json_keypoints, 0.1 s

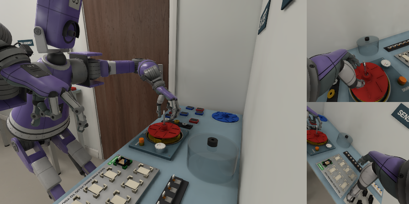R 447 -230 1033, -1 0 -100, 94 35 0, 96, tips 15 -12 123, 24 105 124, 6 106 125, -10 40 67. L 520 203 898, 4 -35 -93, -100 -2 -4, 46, tips 15 -16 124, 24 -78 126, 6 -77 125, -10 -42 61. Base. Camera 802 -421 1193, -46 83 -31, 88 48 -2
{"right": {"points": [447.9, -230.4, 1153.3, 392.7, -250.1, 1033.6, 501.6, -210.0, 1033.1], "thumb": [15.0, -12.3, 123.0], "index": [23.8, 105.4, 124.3], "middle": [6.1, 106.3, 125.3], "ring": [-10.2, 40.3, 66.5]}, "left": {"points": [515.1, 245.8, 1010.1, 487.4, 202.5, 896.7, 553.4, 203.9, 899.3], "thumb": [15.3, -16.5, 124.1], "index": [24.1, -77.8, 125.7], "middle": [6.3, -77.2, 125.2], "ring": [-10.1, -41.8, 61.2]}, "base": [0.0, 0.0, 0.000]}

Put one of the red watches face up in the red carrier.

{"right": {"points": [447.7, -230.3, 1153.4, 392.6, -250.0, 1033.7, 501.5, -210.0, 1033.1], "thumb": [14.9, -12.0, 123.1], "index": [23.1, 105.6, 124.3], "middle": [5.9, 106.3, 125.3], "ring": [-10.2, 40.3, 66.4]}, "left": {"points": [498.1, 276.3, 1012.0, 477.3, 233.8, 896.7, 543.0, 249.7, 898.8], "thumb": [15.4, -15.8, 124.1], "index": [24.0, -78.1, 125.7], "middle": [6.3, -78.1, 125.1], "ring": [-10.1, -40.8, 65.0]}}
